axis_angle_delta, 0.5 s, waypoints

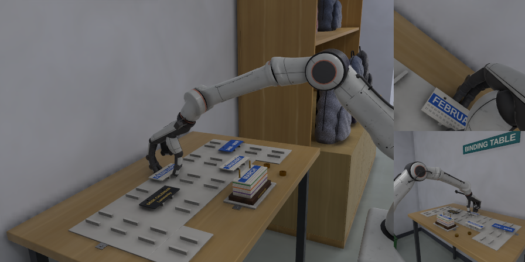R 843 17 21, 0 1 -100, 100 0 0, 54, tips 22 29 176, 33 104 178, 9 104 178, -14 57 90, -30 56 81. Base. Camera 137 1026 542, 47 -83 -30, -88 -48 -5

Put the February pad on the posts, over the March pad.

position: -3.4 0.2 5.4; rotation: -0.43 -0.90 -0.06 0.1; gripper: 3.9; thumb: 0.1 0.7 -0.1; index: 0.0 -0.5 0.0; middle: 0.0 -0.4 -0.1; ring: 0.0 0.1 -0.7; little: 0.0 0.2 -0.5
base: 0.0 0.0 0.0
